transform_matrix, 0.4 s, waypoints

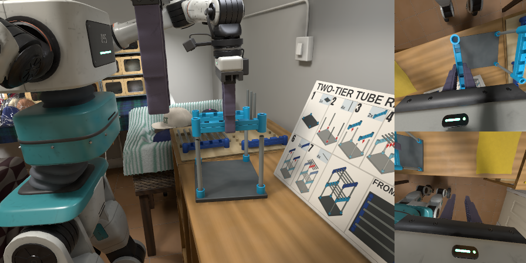R 301 -365 336, 0 0 -100, 1 -100 0, 30. L 436 -78 202, 0 0 -100, 4 100 0, 17. Base. Camera 333 -706 406, 4 95 -32, 100 -6 -6
right matrix: 1.000 0.005 0.001 0.301 0.005 -1.000 -0.002 -0.365 0.001 0.002 -1.000 0.336; gripper: 0.030
left matrix: -0.999 0.036 0.001 0.436 0.036 0.999 0.002 -0.078 -0.001 0.002 -1.000 0.202; gripper: 0.017
base: 0.000 0.000 0.000

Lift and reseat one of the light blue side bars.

left matrix: -0.999 0.036 0.002 0.436 0.036 0.999 0.002 -0.078 -0.002 0.002 -1.000 0.197; gripper: 0.000
